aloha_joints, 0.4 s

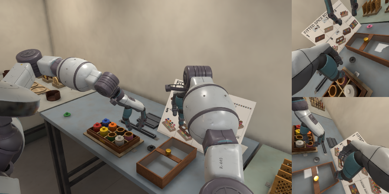R joints 132 30 -75 90 95 -70 -2, 801 49 1014, 0 1 -100, 45 89 1, 52, tips 21 22 154, 34 94 155, 9 94 155. L joints -23 116 67 128 71 -65 61, 674 215 915, -1 1 -100, -99 16 1, 24, tips 21 -36 153, 30 -80 155, 5 -80 154. Torso joints 254. Base. Camera 238 -608 1511, 47 77 -43, 86 -51 1
[-0.409, 2.033, 1.176, 2.236, 1.236, -1.132, 1.061, 0.20, 0.021, -0.036, 0.153, 0.030, -0.080, 0.155, 0.005, -0.080, 0.154, 2.295, 0.515, -1.301, 1.574, 1.654, -1.222, -0.027, 0.44, 0.021, 0.022, 0.154, 0.034, 0.094, 0.155, 0.009, 0.094, 0.155, 0.254, 0.000, 0.000, 0.000]

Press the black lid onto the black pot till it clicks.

[-0.518, 2.263, 1.174, 2.134, 1.092, -1.201, 1.411, 0.20, 0.021, -0.036, 0.153, 0.030, -0.080, 0.155, 0.005, -0.080, 0.154, 2.295, 0.519, -1.301, 1.573, 1.654, -1.224, -0.032, 0.44, 0.022, 0.022, 0.154, 0.034, 0.094, 0.155, 0.009, 0.094, 0.155, 0.254, 0.000, 0.000, 0.000]
